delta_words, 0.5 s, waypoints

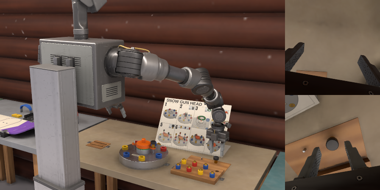R 390 723 1698, 0 100 0, 77 0 -63, 48. L -162 614 2050, 29 88 37, 79 0 -62, 110. Base. Camera 788, 0 23 97, 100 1 0

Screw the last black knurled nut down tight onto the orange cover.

R left 1 down 27 tipaway 0 L down 1 B500500501
